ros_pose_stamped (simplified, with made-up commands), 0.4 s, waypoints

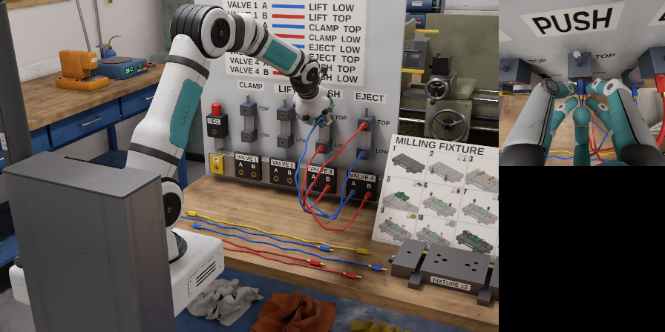R 785 -64 279, 63 7 -77, -64 -52 -57, 24, tips 0 -24 147, 24 -8 147, 9 12 147, 12 -17 93, -14 -5 147. Base. Camera -719 -664 799, 81 45 -38, 47 -88 -3
pose: {position: {x: 0.7846, y: -0.0638, z: 0.2794}, orientation: {x: -0.828, y: 0.449, z: -0.276, w: 0.192}}
gripper: {position: 0.0239}
thumb: {thumb_x: 0.0000, thumb_y: -0.0244, thumb_z: 0.1467}
index: {index_x: 0.0236, index_y: -0.0077, index_z: 0.1465}
middle: {middle_x: 0.0087, middle_y: 0.0116, middle_z: 0.1467}
ring: {ring_x: 0.0123, ring_y: -0.0170, ring_z: 0.0933}
little: {little_x: -0.0138, little_y: -0.0047, little_z: 0.1467}
base: {forward: 0.0000, left: 0.0000, turn_left: 0.000}

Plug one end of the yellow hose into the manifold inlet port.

pose: {position: {x: 0.7685, y: -0.0645, z: 0.3037}, orientation: {x: -0.830, y: 0.446, z: -0.275, w: 0.193}}
gripper: {position: 0.0245}
thumb: {thumb_x: 0.0000, thumb_y: -0.0245, thumb_z: 0.1467}
index: {index_x: 0.0236, index_y: -0.0078, index_z: 0.1465}
middle: {middle_x: 0.0087, middle_y: 0.0116, middle_z: 0.1470}
ring: {ring_x: 0.0120, ring_y: -0.0167, ring_z: 0.0940}
little: {little_x: -0.0137, little_y: -0.0044, little_z: 0.1467}
